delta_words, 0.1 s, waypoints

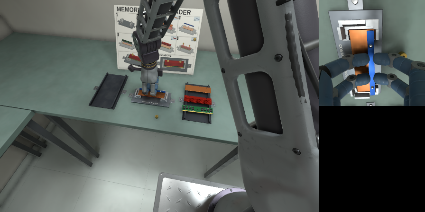R -37 517 463, 2 100 1, 18 -1 98, 4, tips 18 -10 130, 18 10 131, -18 10 131, -18 -10 131. Camera 546, 0 81 59, 100 0 0

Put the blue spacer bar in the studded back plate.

R down 5 close 4t500502498i500494497m500493497r500508495
